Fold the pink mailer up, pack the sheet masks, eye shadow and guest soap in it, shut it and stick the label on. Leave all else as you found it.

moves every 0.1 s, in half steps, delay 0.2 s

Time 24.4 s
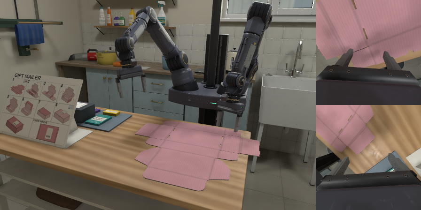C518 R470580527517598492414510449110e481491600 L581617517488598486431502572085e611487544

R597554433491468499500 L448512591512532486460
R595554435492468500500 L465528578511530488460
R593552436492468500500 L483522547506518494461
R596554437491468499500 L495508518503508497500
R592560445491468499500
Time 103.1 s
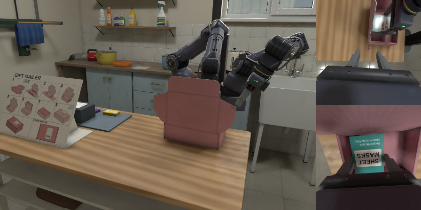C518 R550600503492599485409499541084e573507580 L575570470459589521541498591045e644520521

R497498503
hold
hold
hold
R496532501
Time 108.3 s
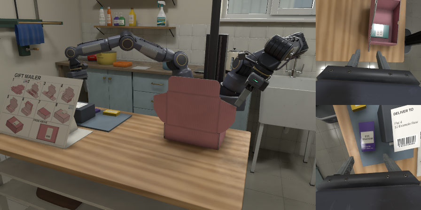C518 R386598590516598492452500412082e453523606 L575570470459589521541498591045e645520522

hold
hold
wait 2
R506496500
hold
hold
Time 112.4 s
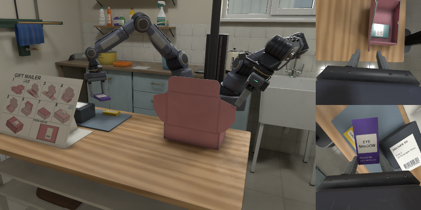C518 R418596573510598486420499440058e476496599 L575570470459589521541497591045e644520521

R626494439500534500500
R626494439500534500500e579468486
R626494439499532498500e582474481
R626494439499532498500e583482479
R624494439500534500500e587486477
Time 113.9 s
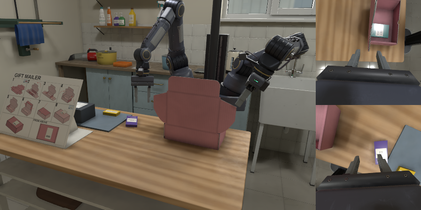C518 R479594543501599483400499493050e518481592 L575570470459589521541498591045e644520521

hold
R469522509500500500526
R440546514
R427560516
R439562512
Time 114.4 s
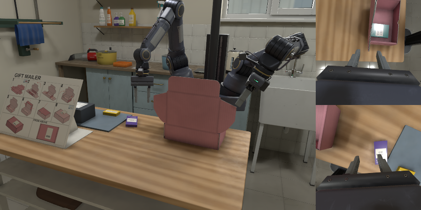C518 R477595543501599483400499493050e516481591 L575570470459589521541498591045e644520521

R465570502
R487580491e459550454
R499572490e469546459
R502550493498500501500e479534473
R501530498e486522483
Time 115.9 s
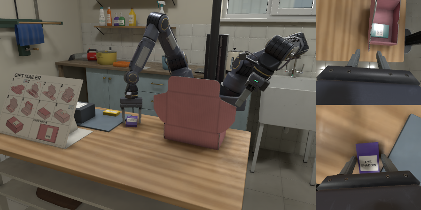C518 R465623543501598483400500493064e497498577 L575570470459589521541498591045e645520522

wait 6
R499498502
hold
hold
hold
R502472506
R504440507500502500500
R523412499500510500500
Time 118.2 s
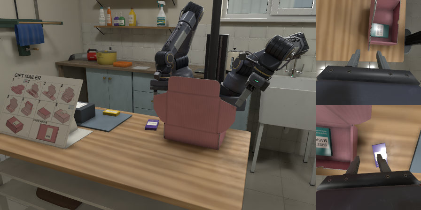C518 R505596527495598483403500525049e542486585 L575570470459589521541498591045e644520521

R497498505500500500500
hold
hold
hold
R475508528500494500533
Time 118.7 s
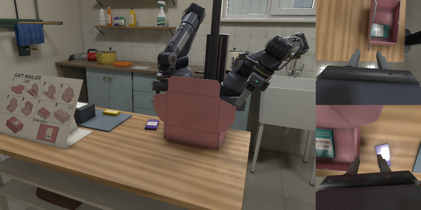C518 R505596526495598483403500526049e544487584 L575570470459589521541498591045e644520521

R454520554500488500500
R441524568499484498500
R444526563499484498500
R456538547500488500500
R472556525501492502500
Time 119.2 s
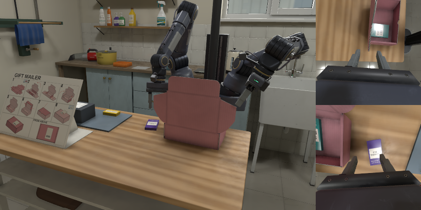C518 R496601536497598483401500517070e535484585 L575570470459589521541498591045e644520521

R487572504e458536452
R494580494e460546445
R497568490e465544454
R498550494e471534467
R499530496e481522479
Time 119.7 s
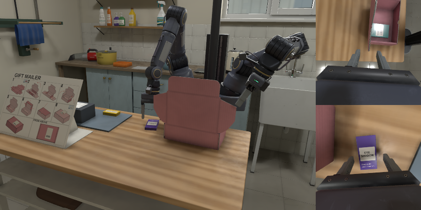C518 R491616540497599483401499512082e520490578 L575570469459589521541498591045e645520521

R499518498e490514486
Re496508495
R501502502
hold
R501498502499500498460
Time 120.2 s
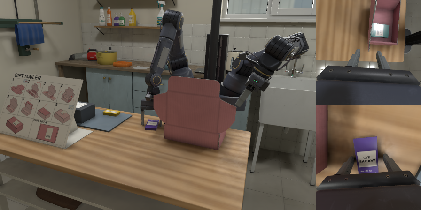C518 R491624538497599483401499512082e516495573 L575570470459589521541498591045e645520522

R501498502499500498460
R499498502498500501460
hold
R501500502500500500500
R501500502500500500460
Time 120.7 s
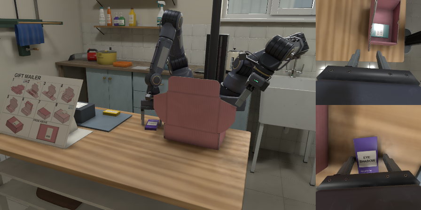C518 R491624538498598482401500512074e515495573 L575570470459589521541498591045e644520522

R501500502500500500490
R499500502500500500490
R499500502500500500490
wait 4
R500470508
R502446512
R501456510
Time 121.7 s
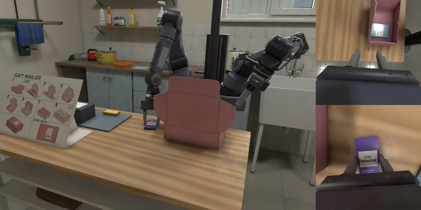C518 R491624538498598482401500512057e515495574 L575570470459589521541498591045e644520522

hold
R498498501
hold
R502490501
R510454499500506500500e546482515
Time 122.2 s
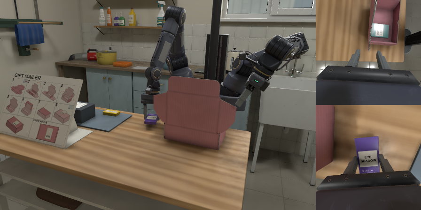C518 R491617540498598483401500513057e519490578 L575570470459589521541498591045e644520521

R520418490500514500500
R535418464500516500500
R546440440500516500500
R562464431500516500500
R578482434500516500500
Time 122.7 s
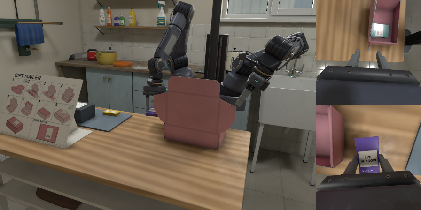C518 R495603536497598483402500520057e532486583 L575570470459589521541498591045e645520521

R591496441500516500500e586536486
R594502446500516500500e584542487
R593504449498516501500e577542491
R588502452498516499500e567542492
R556502470e538528495
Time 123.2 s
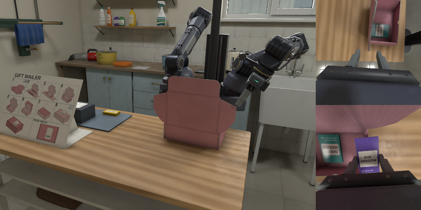C518 R513599521494599484406499533057e554493581 L575570470459589521541498591045e644520521

Re509510495
R501498502
hold
R499504502
R499534502
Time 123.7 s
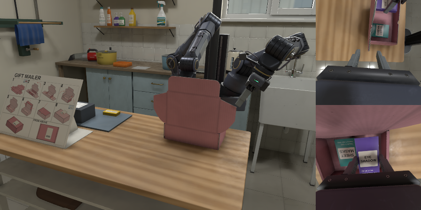C518 R528600512493598484409500541057e563499580 L575570470459589521541498591045e644520521

R497566503
R497584503
R499582502
R499564502
R499542502
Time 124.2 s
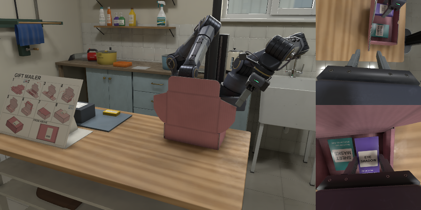C518 R528609512493598484409500541057e562504574 L575570470459589521541498591045e644520521

R499522502
R499514502500500500511
hold
hold
hold
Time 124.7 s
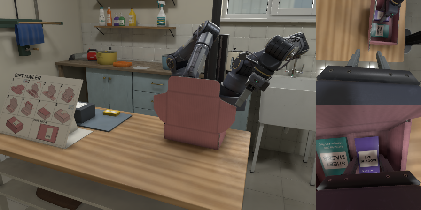C518 R528623512493598484409500541057e560509569 L575570470459589521541498591045e645520522

hold
hold
R500444508e515476527
R500390513500500500540
R498368515500500500540
R484382522500500500540
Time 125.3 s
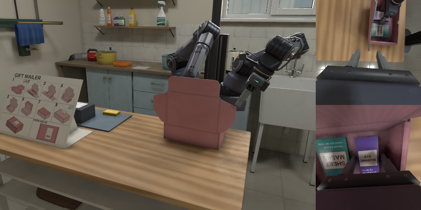C518 R528623512493599484409500541068e561507571 L575570469459589521541498591045e644520522

R445426540500500500540e476452537
R407464558500500500540
R387486568500498500530
R384488571
R387490574502498501500e424470511
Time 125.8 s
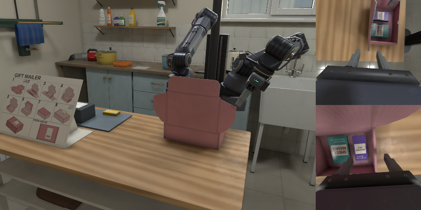C518 R518596520493598484409500541094e557492584 L575570470459589521541498591045e644520521

R389494574502498501500e426476510
R389498574e419480510
R388504578500498500500e412482512
R392508577e412488514
R390508580500498500500e411494517
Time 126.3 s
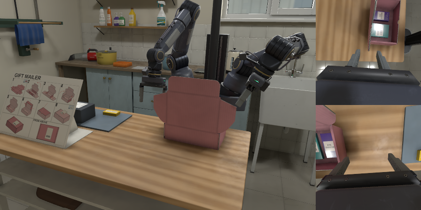C518 R488594539493598484408500539109e535483588 L575570470459589521541498591045e645520521

R392506579e414498518
R394506576501498502500e418502519
R394506576e420508518
R394508576500498500500e422514518
R392506577e421520516
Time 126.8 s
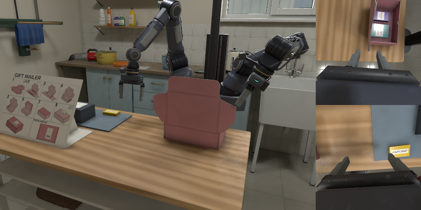C518 R459596559494599484407500537109e511481593 L575570470459589521541498591045e645520521

R399506573500498500500e429522513
R437504547e456514507
R478500517e485506500
R501498502
hold
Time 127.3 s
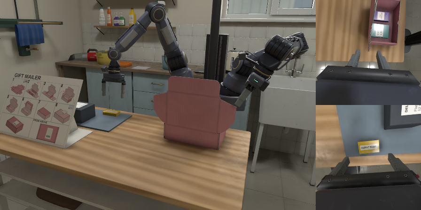C518 R434598577495599484406501535109e493485598 L575570470459589521541498591045e645520521

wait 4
R502500501
hold
hold
hold
R498532492499498502500
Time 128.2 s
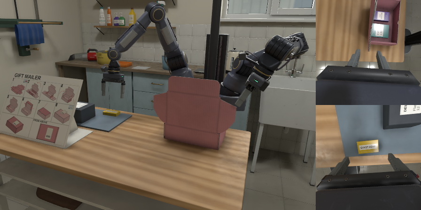C518 R434598577494599484406500535109e493485598 L575570470459589521541498591045e644520521

R493564483
R492582481500498500500
R492576481500498500500
R494566487e465546469
R496548493e477534478
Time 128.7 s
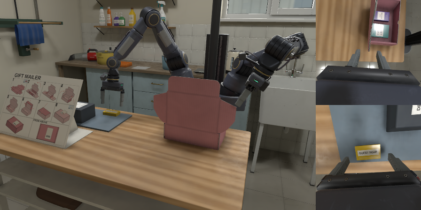C518 R433609574494598484406500534109e487491593 L575570470459589521541498591045e644520521

R499530496e484522488
R499516498e489514493
R500506500
hold
hold
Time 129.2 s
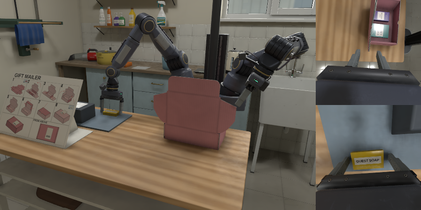C518 R432621572494598484406500534109e481499588 L575570470459589521541498591045e645520522

R501498502500498500460
R501498502500498500460
R501498502500500500460
hold
R502498501500500500460
R502498501500500500460
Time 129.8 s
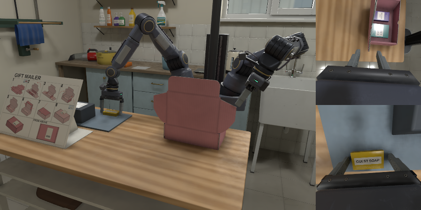C518 R432621572494598484406500533106e480499588 L575570470459589521541498591045e645520521

R501498502500500500490
R501500502500500500490
R501500502500500500490
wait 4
R502466506
R503428510
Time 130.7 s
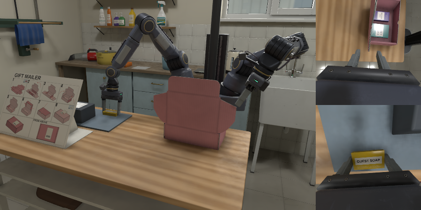C518 R432621572494598484406500533084e480499588 L575570470459589521541498591045e645520521

R504390507
R512378498500502500500e570440529
R552410472e581450513
R598462443500502500500e581468492
R620488428500504500500e586478482
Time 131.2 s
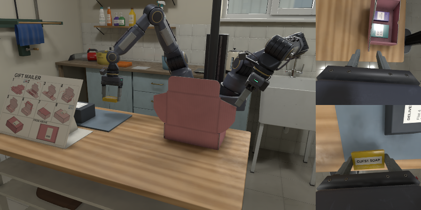C518 R434599572493598483406499534084e491488594 L575570470459589521541498591045e645520521

R625490424e590484479
R626490426e592492478
R622490427499502498500e592496480
R624492427e596504479
R624492427500502500500
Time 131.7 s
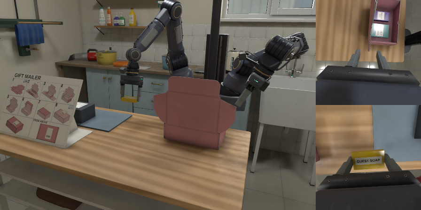C518 R465595552493598484407499536084e514482591 L575570470459589521541498591045e644520521

R624492428500502500500
R624496428
R621504430499502498500e588530481
R621510432e588538479
R624514428498502499500e586544482
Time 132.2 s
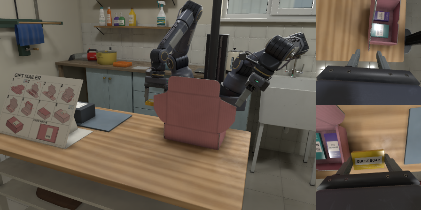C518 R498594533492598484407499538084e540484587 L575570470459589521541498591045e644520521

R624514428498502501500
R621514432500502500500
R621512432499502498500
R623514431e562560483
R612512436498502499500
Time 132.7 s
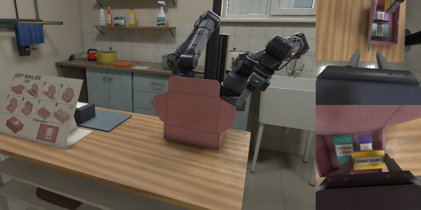C518 R531598514492598485408499540084e563496583 L575570470459589521541498591045e644520521

R570508462
R525502486
hold
hold
hold
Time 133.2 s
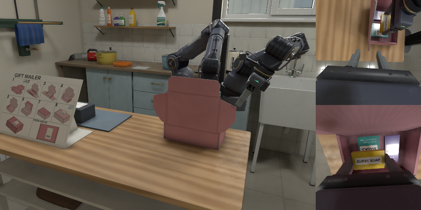C518 R550600502492598484409500541084e573507580 L575570470459589521541498591045e644520521

hold
R497496503
R495496504
hold
hold
